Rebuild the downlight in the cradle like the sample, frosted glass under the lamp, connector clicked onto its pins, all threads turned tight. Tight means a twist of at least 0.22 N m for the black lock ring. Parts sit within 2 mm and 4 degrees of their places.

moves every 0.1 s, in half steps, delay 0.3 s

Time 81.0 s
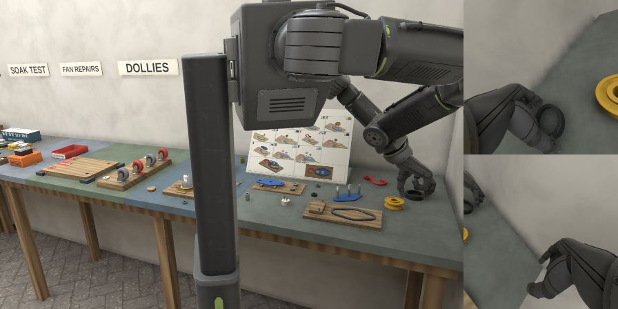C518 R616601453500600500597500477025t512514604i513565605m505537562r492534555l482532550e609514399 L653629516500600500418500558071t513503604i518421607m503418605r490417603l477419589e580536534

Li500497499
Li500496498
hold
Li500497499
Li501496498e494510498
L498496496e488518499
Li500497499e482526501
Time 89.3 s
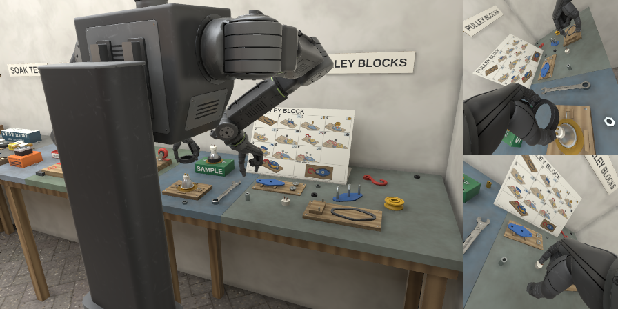C518 R510601507500600500578500562025t512514604i513565605m505537562r492534555l482532550e549514467 L452601544501600500404501471054t513489604i517423606m503423605r490427603l477427592e381562484

L478550518500472500500
L478552520502470500500
L487538515502478502500
L493522507
hold
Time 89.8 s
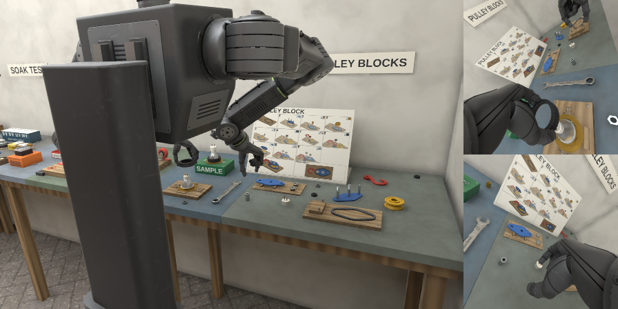C518 R510601507500600500578500562025t512514604i513565605m505537562r492534555l482532550e549514467 L450606547501600499408500461054t513489604i517423606m503423605r490427603l477427592e382564482

hold
hold
hold
hold
hold
hold
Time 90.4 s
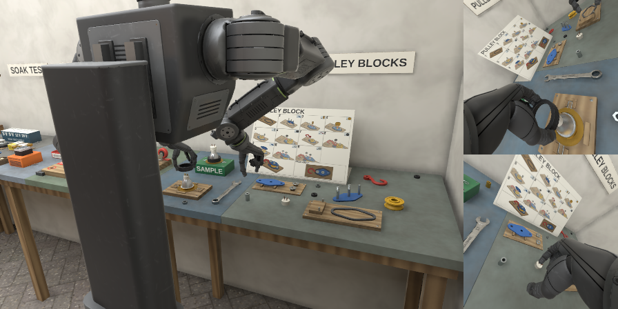C518 R511601507500600500578500562025t512514604i513565605m505537562r492534555l482532550e549514467 L449610549500600500411500455054t513489604i517423606m503423605r490427603l477427592e383566480

L503512490
L505526484
L505544484
L503556488
L501562492
L500562494
L500552496
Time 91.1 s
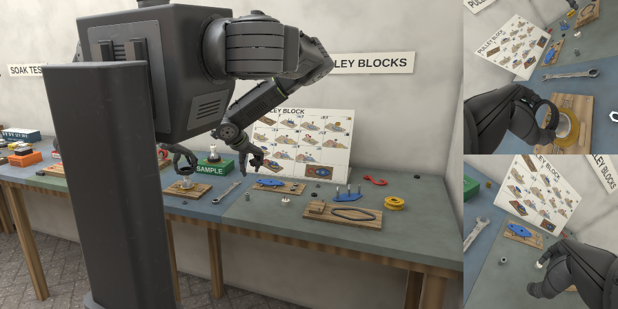C518 R511601507500600500578500562025t512514604i513565605m505537562r492534555l482532550e549514467 L449615547500600500411500455054t513489604i517423606m503423605r490427603l477427592e384566479

L500538498
L500526498
L500518498
L500512496
hold
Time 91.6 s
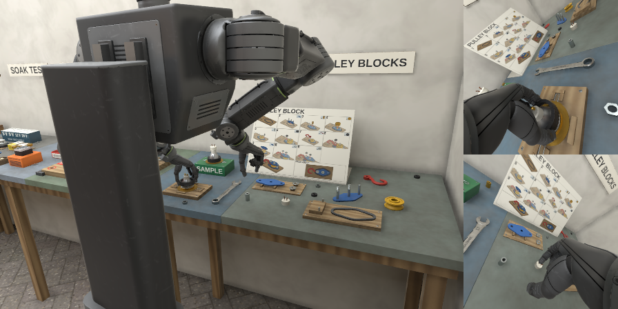C518 R511601507500600500578500562025t512514604i513565605m505537562r492534555l482532550e549514467 L449625547500600500411500455054t513489604i517423606m503423605r490427603l477427592e387569477

hold
hold
L500500498500522500500
L500500498500548500500
L500500500500586500500
L500500500500618500500
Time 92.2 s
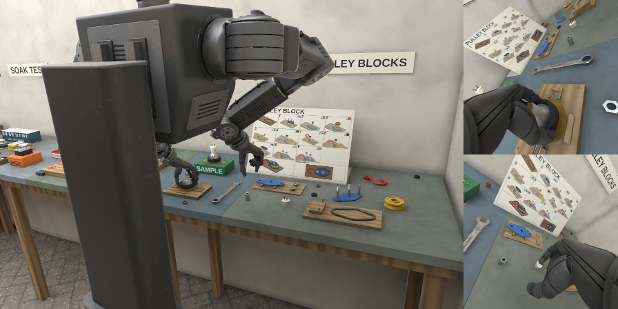C518 R511601507500600500578500562025t512514604i513565605m505537562r492534555l482532550e549514467 L449627547500600500411500455054t513489605i517423607m504423605r490427603l477427592e388569477

L502500500500640500500e536454625
L502500500498648498500e551440638
L502500500498648498500e565432638
L502500500498644500500t501479497i501502500m501509500e580426631
L502498498498638500500e589418623
